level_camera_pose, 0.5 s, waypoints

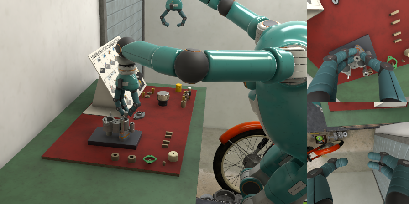R 112 312 1797, -1 100 0, -98 -1 18, 42, tips 0 -30 129, 12 29 130, -12 29 130. L -84 495 1085, 0 100 0, 79 0 -61, 8, tips 0 13 145, 12 -10 146, -12 -14 147. Base. Camera 610, 1 39 92, 100 -2 0
R528578699499600500402499518042t500500500i500500500m500500500 L479624521500600500579500439008t500500500i500500500m500500500 B500500500

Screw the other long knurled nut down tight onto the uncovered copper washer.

L479624521500600500581500441007i500499500m500501500
